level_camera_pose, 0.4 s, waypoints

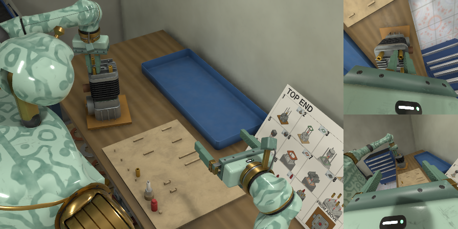R 110 720 770, -44 7 90, 90 9 43, 110. L -269 882 1307, -1 100 0, -100 -1 9, 17. Base. Camera 1109, 0 64 77, 100 1 0
R528680443456507590590509543110 L433721577499600500400499509017 B500500500

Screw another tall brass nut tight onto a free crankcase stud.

R528680442 L433721577499600500402499481000
